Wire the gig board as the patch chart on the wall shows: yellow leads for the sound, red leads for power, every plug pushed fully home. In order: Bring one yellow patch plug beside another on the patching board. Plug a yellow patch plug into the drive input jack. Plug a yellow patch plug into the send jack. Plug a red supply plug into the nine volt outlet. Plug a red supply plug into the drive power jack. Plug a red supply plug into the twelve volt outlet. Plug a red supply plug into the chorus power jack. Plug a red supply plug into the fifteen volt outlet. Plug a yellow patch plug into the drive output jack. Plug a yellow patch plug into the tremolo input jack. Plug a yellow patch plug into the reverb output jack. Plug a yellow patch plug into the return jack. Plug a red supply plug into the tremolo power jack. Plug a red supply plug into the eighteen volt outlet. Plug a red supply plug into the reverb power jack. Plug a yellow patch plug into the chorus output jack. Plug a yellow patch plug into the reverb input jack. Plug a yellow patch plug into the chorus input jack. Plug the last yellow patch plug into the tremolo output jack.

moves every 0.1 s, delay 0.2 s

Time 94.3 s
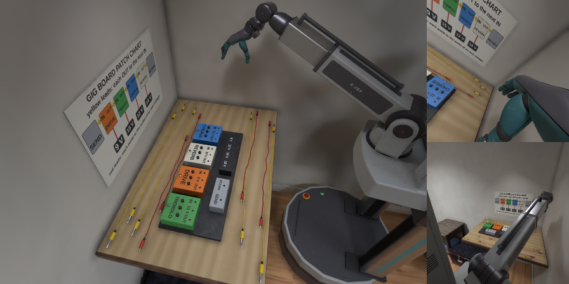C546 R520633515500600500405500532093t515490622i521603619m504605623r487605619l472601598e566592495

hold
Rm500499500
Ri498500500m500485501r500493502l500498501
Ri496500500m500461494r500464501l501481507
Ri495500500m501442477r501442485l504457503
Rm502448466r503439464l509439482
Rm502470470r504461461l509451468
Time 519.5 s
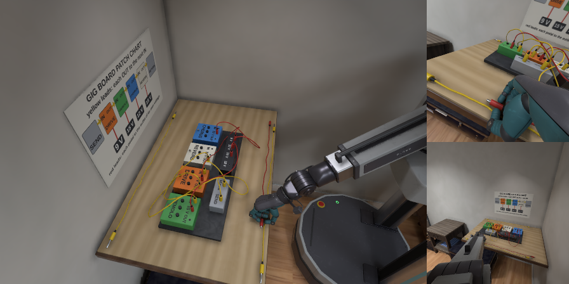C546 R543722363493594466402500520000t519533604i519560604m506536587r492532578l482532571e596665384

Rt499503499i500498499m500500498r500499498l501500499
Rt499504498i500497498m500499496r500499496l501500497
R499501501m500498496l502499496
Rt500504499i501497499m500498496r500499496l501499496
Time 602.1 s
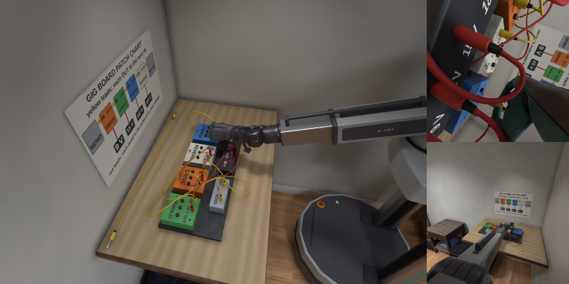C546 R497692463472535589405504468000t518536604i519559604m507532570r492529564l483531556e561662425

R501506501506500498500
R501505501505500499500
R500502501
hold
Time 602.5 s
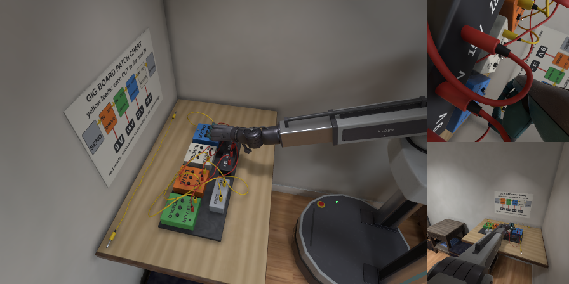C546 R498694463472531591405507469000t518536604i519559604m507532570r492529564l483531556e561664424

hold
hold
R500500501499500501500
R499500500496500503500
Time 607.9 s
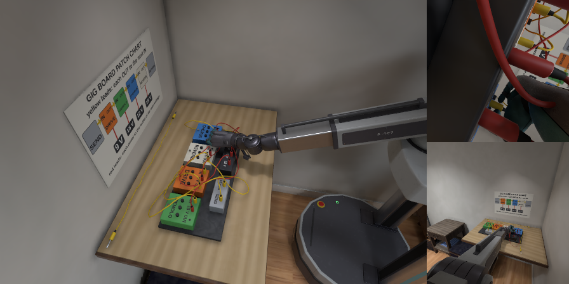C546 R497703463471534589405501468006t517528605i518566604m507532574r492529568l483531559e561672425

Rt500502499r500502506l500500502
Rm500501503r500501503l500501502
Rm500501503r499501503l500501505
Rm500501503l500501505
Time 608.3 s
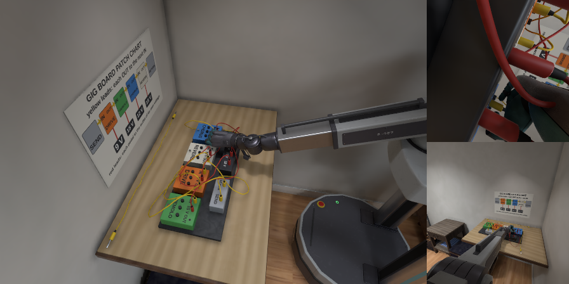C546 R497703463471534589405501468009t517527604i517568605m506535583r492531576l482531565e561672425

hold
hold
Rm500501501
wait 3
R501494500
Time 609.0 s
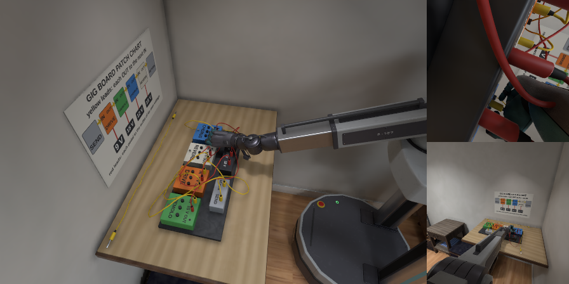C546 R497703463471534589405501468009t517528604i517568605m506536587r491532579l482532570e561672425

R502487499500500502500
R503478499500500503500
R504469499501500504500
R507458499501499505500
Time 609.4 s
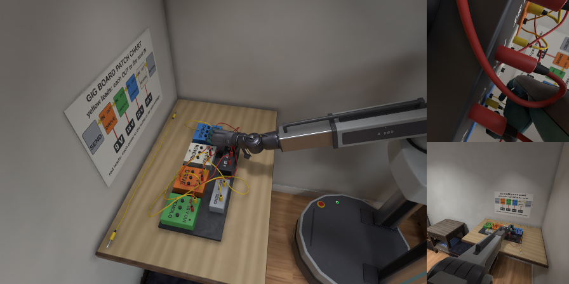C546 R498698462470533589405499468009t517528604i517568605m506536587r491532579l482532570e562668424

R511451500501498506500
R516448502500496507500
R521449504500493506500
R530458508498489504500
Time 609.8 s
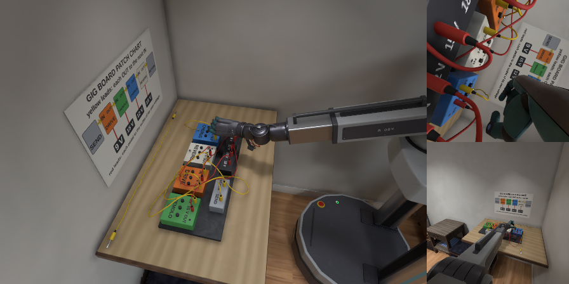C546 R502678462464530588407492465009t517528604i517568605m506536587r491532579l482532570e569655425

R536469510496485501500
R538479512495483499500
R536485513494482498500
R533490514494483497500
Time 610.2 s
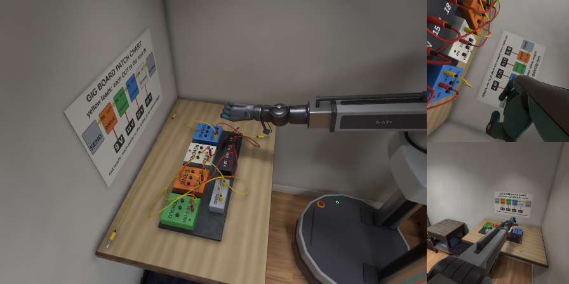C546 R516664465447533578415487448009t517528604i517568605m506536587r491532579l482532570e589642435

R524496511496488496500
R510500506498494498500
hold
hold
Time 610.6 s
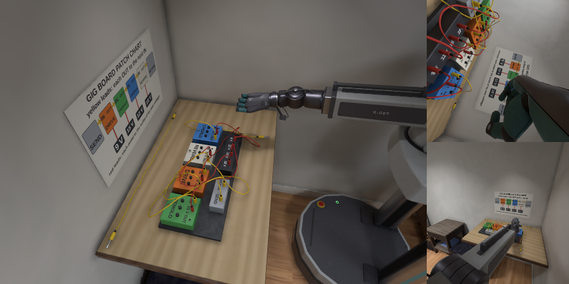C546 R525661468436540566425487435009t517528604i517568605m506536587r491532579l482532570e600637445

hold
R497499507
R493500513
R493511517499497496500
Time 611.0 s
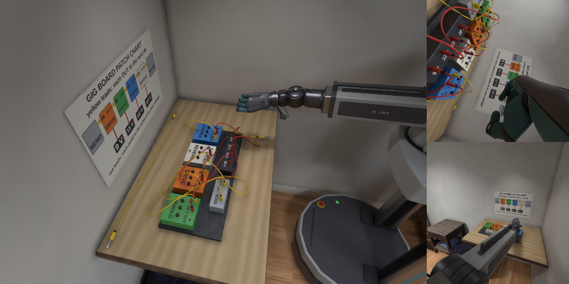C546 R525662469436540565425487435009t517528604i517568605m506536587r491532579l482532570e599637446

R495522518497493493500
R498524514496491492500
R500519509497491492500
R502516506497492492500
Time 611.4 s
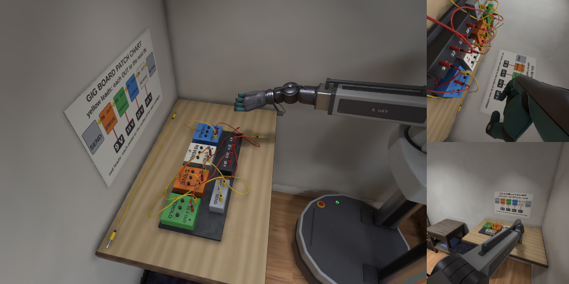C546 R522669475434547559430490429009t517528604i517568605m506536587r491532579l482532570e595640455

R502515506497492492500
R501515504496492492500
R502514504497493492500
R502513504497493492500
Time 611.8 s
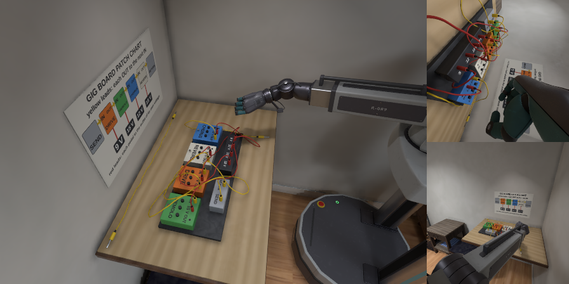C546 R523676477433556549438494422009t517528604i517568605m506536587r491532579l482532570e593641463

R502513504496493492500
R502513504496493491500
R502513503497494491500
R502512503497494491500
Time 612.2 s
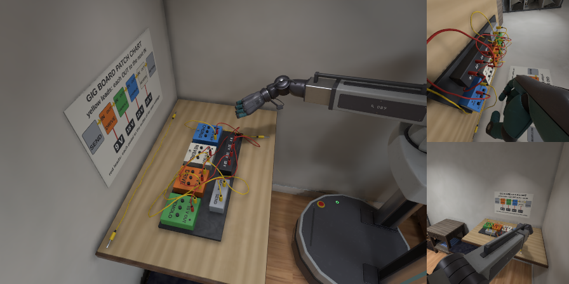C546 R525682478436566539446497416009t517528604i517568605m506536587r491532579l482532570e590642469

R502512503497494492500
R502511503497494492500
R503511502497494491500
R503511502497495491500
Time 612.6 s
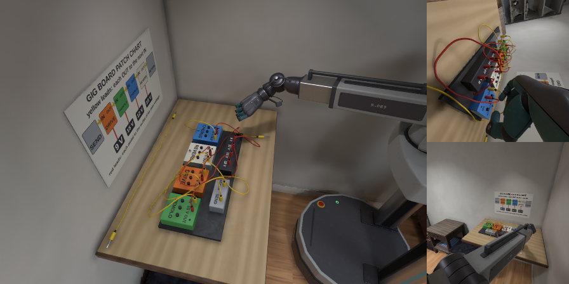C546 R526687478441574531454500411009t517528604i517568605m506536587r491532579l482532570e586642475

R503511502497495491500
R503511502497495491500
R502510502497495491500
R502510502497495491500
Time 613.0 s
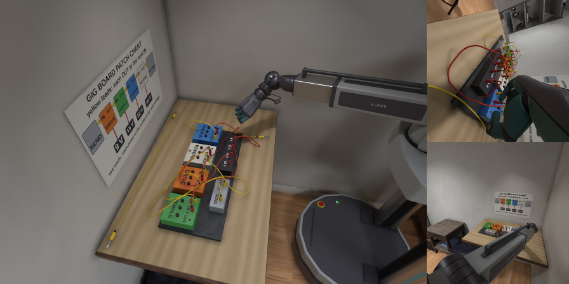C546 R528692478449583523461502408009t517528604i517568605m506536587r491532579l482532570e581643479

R503510501497495491500
R504509501497495490500
R504509501498496490500
R503509501498496491500
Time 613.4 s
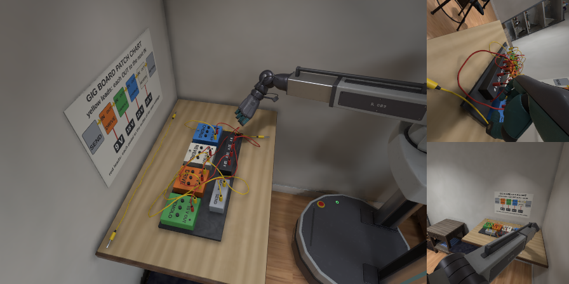C546 R530696479459590517468503405009t517528604i517568605m506536587r491532579l482532570e576644483

R504509501497495490500
R506511501497494487500
R508514501496493483500
R510514501496493481500
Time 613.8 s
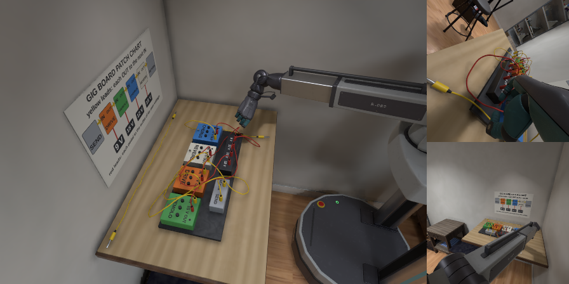C546 R532700479472595511476504403009t517528604i517568605m506536587r491532579l482532570e569645487

R511513501496493481500
R511511500497493481500
R512510499497494481500
R512510499497494480500
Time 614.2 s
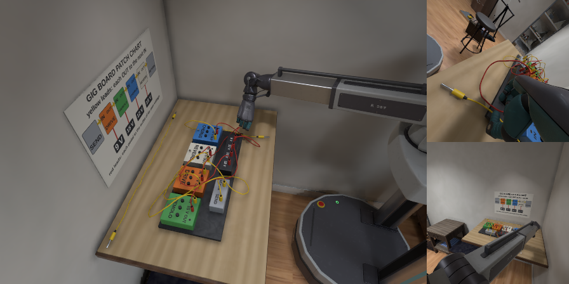C546 R538706478497600504487504401009t517528604i517568605m506536587r491532579l482532570e559649490

R512510498498494480500
R511510498498494480500
R511509498498495482500
R511509499498497487500
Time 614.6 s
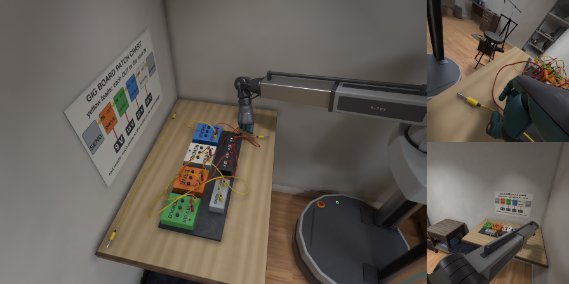C546 R544710477525597502497503400009t517528604i517568605m506536587r491532579l482532570e549656491

R507507499499499493500
hold
hold
hold
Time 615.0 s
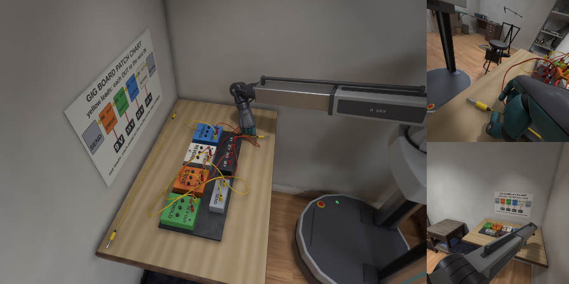C546 R548713477537593502500502400009t517528604i517568605m506536587r491532579l482532570e546660491

hold
R501500500
R502499500
hold
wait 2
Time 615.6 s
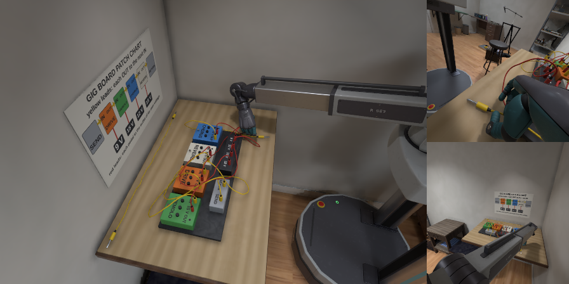C546 R548712477537593502500502400009t517528604i517568605m506536587r491532579l482532570e546660491

R503507500499498499500
R510518498498495498500
R514522497499495497500
R514516499499497498500
R511509500
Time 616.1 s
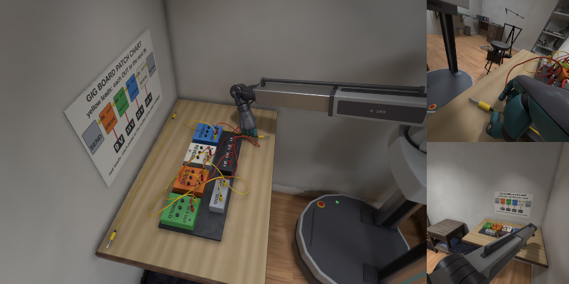C546 R551717476539592502504500400009t517528604i517568605m506536587r491532579l482532570e547666490

R507506500
R503505500
R501504501
R500503501
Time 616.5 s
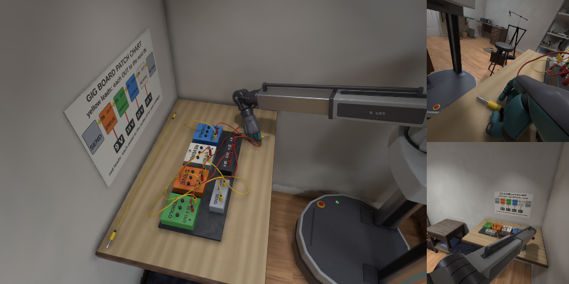C546 R555721476540592502506500400009t517528604i517568605m506536587r491532579l482532570e550669490

R500503501
Rt500503500i500497500
Rt500505500i500496500
hold
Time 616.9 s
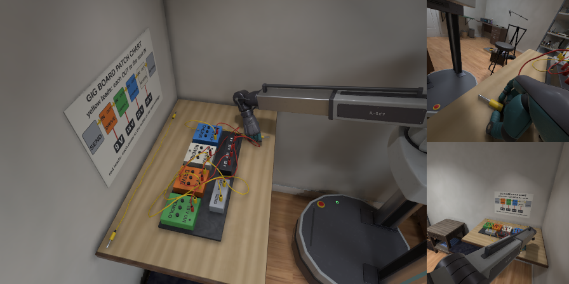C546 R555722476540592502506500400009t517528604i518568604m506536587r491532579l482532570e550670490

Ri500496500
Ri500496500
R500502501t500501500i500496500
Rt500502500i501496499
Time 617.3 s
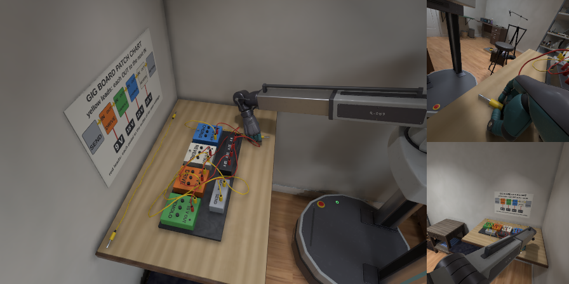C546 R555722476540592502506500400003t517533604i518564605m506536587r491532579l482532570e550670490

R500502500t500503500i501496499
Rt500503500i501496499
R500502500t500501500i500498500
R500503500t501506497i501494497m500499497r501499496l501500498
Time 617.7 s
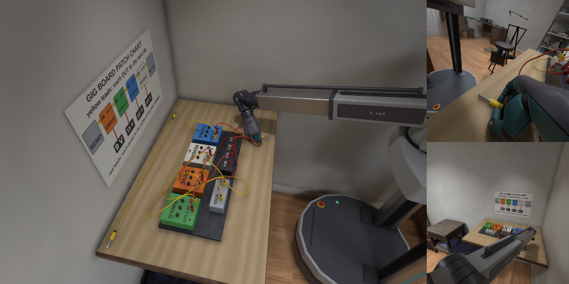C546 R555722476540592502506500400000t518534604i519560604m506536587r491532579l482532570e550670490

Rt501511495i502490494m500498496l501499496
Rt501512494i502488493m500498496r500499496l502499496
Rm500498496r500499496l501499496
Rt501512495m500498496r500499496l501499496
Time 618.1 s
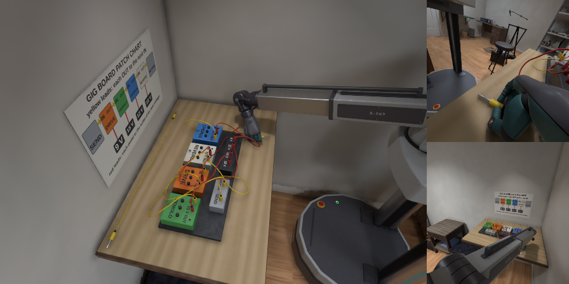C546 R555723476540592502506500400000t518535603i520558603m506535584r492531576l483531567e550670490

Rm500499496r500499496l501499496
Rm500499496r500499496l501500496
R499499500m500499496r500499496l501500497
R499494500500500501500i502488493m500499496r500499496l500500498
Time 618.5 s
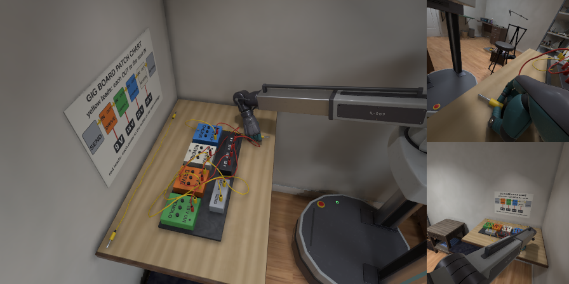C546 R555723476540592502506500400000t518536603i519558603m506533579r492530572l484530562e550670490

R498486501500500503500t500510495i502490494m500499496r500499496l500500498
R497478502500500504500t500506496i500493496m501499496r500499496
R494470503500500507500t501505497i498495497m501500496r500500496l500501498
R490460505500500511500r500500496
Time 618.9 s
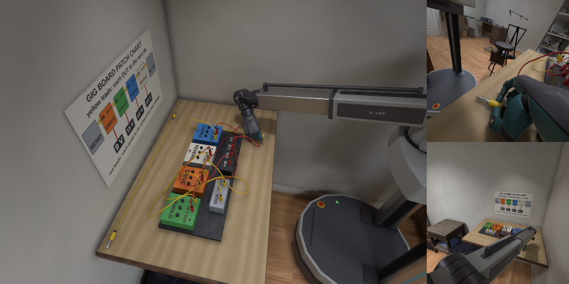C546 R555719476537593502506500400000t517536604i521558604m506532574r492529568l484530558e551665490

R486455507499500514500m500501498
R482454508499500516500m500500498r500500497
R478457507499499518500t501506496i502493496
R476461506499499519500t501508495i502491495
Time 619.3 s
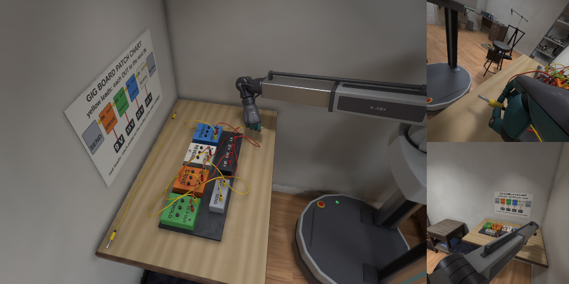C546 R549702479521598502506500400000t518536604i519559604m507532571r492529565l483531556e554646492

R474466505499500519500t501509495i502490495
R472470504498500519500t501510494i501489494
R470473503498499519500t502511493i502489493
R470476502499499519500t502512493i502488493
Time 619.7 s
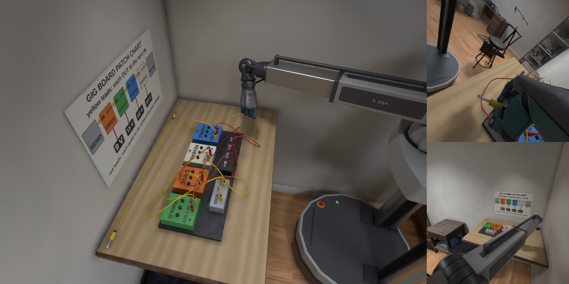C546 R538686481494600500506500400000t518536604i520559604m507532570r492529564l483531556e555632494

R470478500499499519500
R469481499499499519500
R468483497499499519500
R466485494498499519500
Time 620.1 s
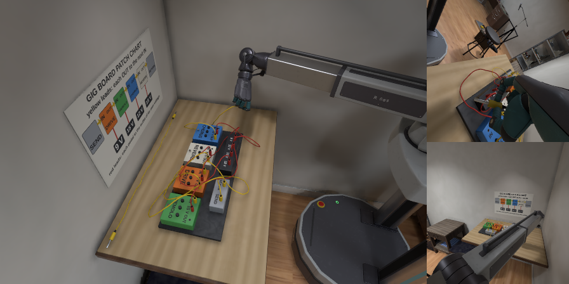C546 R524676481467595498508500400000t517536604i525557603m507532570r492529564l483531556e555625495

R465486490498499520500t504512492i497489493
R464488487498498520500
R465489483498498520500
R467491479498499519500i502489493
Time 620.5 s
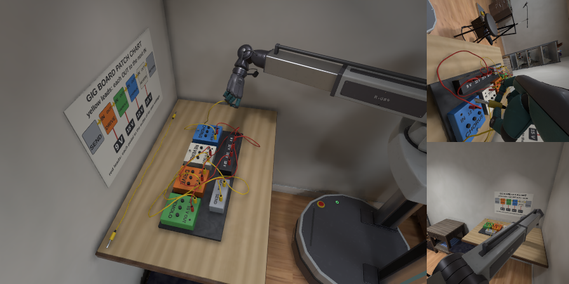C546 R509669477443582495509500400000t518536605i521558604m507532570r492529564l483531556e551624493

R474494473499499519500
R481499467499499520500
R487506461499498520500
R489513456500498519500
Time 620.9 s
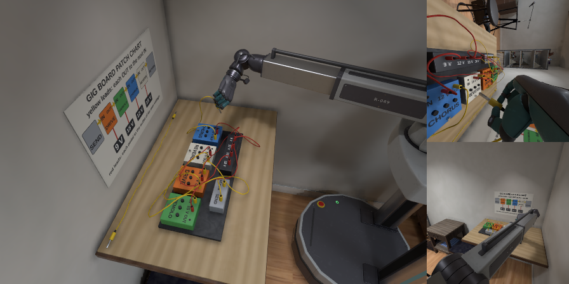C546 R495665467423564492511501401000t520536604i519558604m507532570r492529564l483531556e550629484

R491522455500498516500
R494531462500499512500
R499535474500499507500
R504534485500500504500
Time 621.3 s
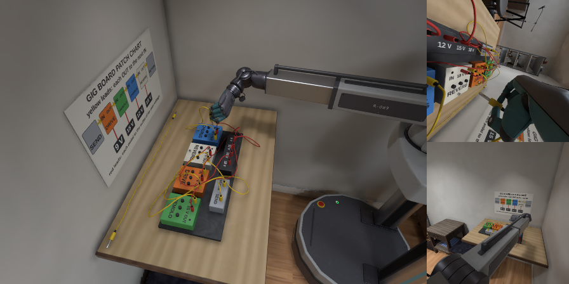C546 R491670450410543489513503401000t520536604i519558604m507532570r492529564l483531556e553643470

R506528494
R505521497t500509495i502492496
R503512499t499505497i501495498
R502506500
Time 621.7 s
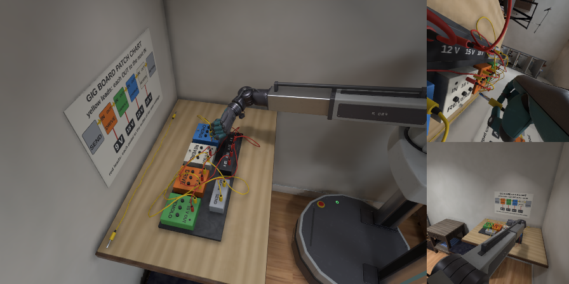C546 R492683444408538490513504401000t520536604i519558604m507532570r492529564l483531556e555654466

Ri500494496
hold
hold
hold
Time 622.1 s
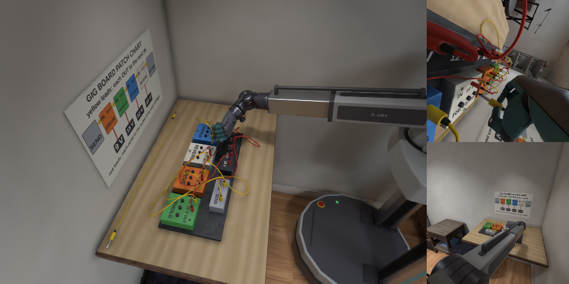C546 R493685443408538490513504401000t519536604i519559605m507532570r492529564l483531556e555655466

hold
hold
hold
R499505502503498503500
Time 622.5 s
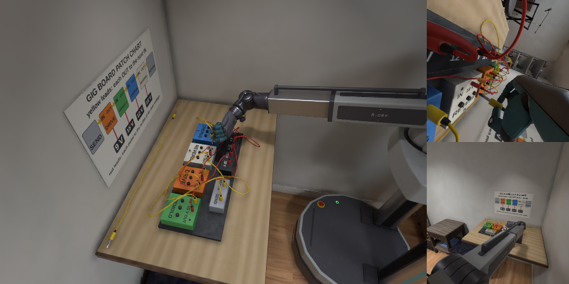C546 R493685443408538490513504401000t519536604i519559604m507532570r492529564l483531556e555655466

R499511504506497505500
R499515503505497504500
R500515502502498501500
R500513501
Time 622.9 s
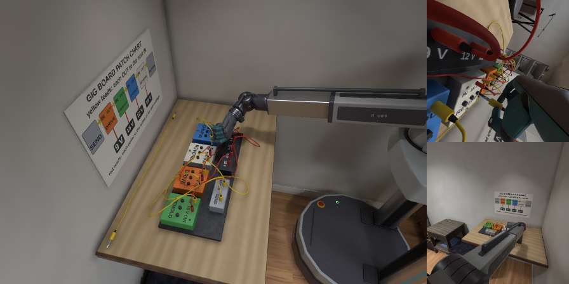C546 R492689444407534489516510402000t519536604i519559604m507532570r492529564l483531556e555659466

R500510501
hold
hold
R500500501
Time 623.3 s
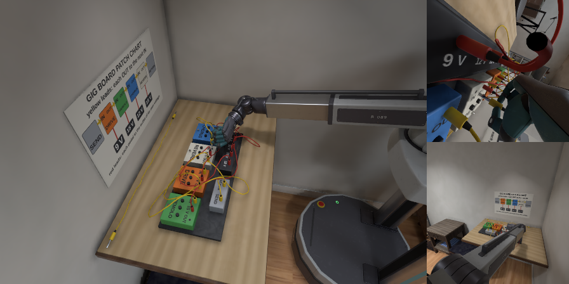C546 R492693444407534488516510402000t519536604i519559604m507532570r492529564l483531556e555662467

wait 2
R500501500
R500502500
R500503500
R500504501
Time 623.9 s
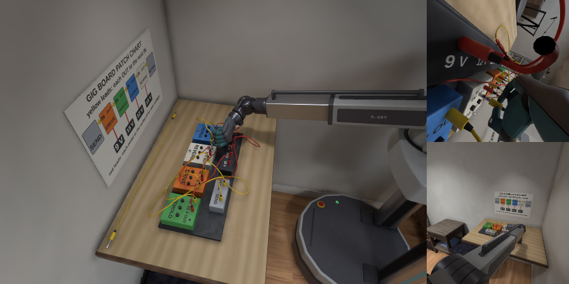C546 R492694444407534488516510402000t519536604i519559604m507532570r492529564l483531556e555662467

R500505501
R500505501
R500505500
R500505500
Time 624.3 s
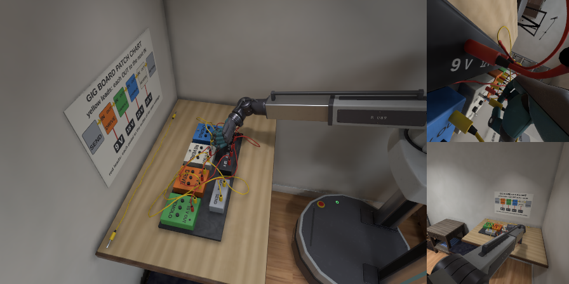C546 R492696444407534488516510402000t519536604i519559604m507532570r492529564l483531556e555664467

hold
R500501501
hold
hold
